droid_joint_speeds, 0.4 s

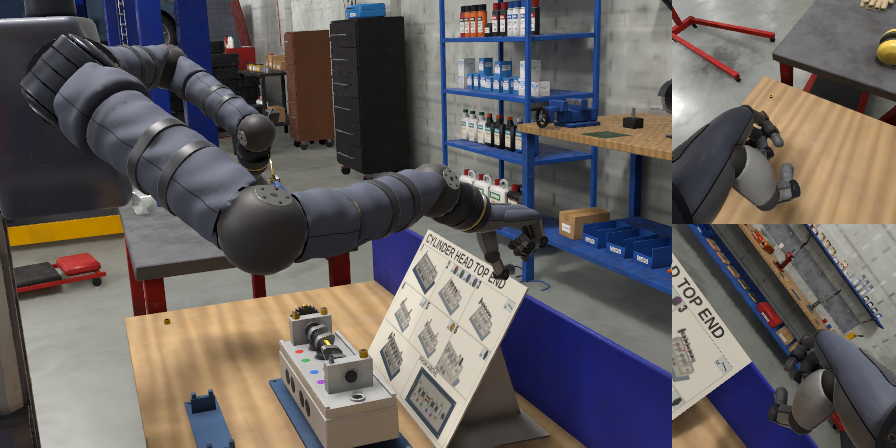R joints 45 51 -54 92 33 -37 26, 665 -276 1093, 38 -4 -92, 87 34 35, 12, tips 17 28 107, 17 66 108, 6 43 74, -9 40 66, -21 39 59. L joints 92 56 -119 121 65 -100 -144, 425 360 1088, 48 21 -85, 69 -69 22, 12, tips 17 -27 106, 17 -66 108, 6 -44 74, -10 -40 66, -21 -39 59. Torso joints 901. Base. Camera 53 -1274 1452, 30 92 -23, 95 -32 -5

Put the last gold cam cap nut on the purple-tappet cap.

[0.03, 0.02, -0.04, 0.01, 0.00, 0.00, 0.03, 0.88, 0.000, 0.000, 0.000, 0.000, 0.000, 0.000, 0.000, 0.000, 0.000, 0.000, 0.000, 0.000, 0.000, 0.000, 0.000, -0.24, 0.00, 0.27, -0.09, -0.06, 0.03, 0.74, 0.87, 0.000, 0.000, 0.000, 0.000, 0.000, 0.000, 0.000, 0.000, 0.000, 0.000, 0.000, 0.000, 0.000, 0.000, 0.000, -0.006, 0.000, 0.000, 0.000]
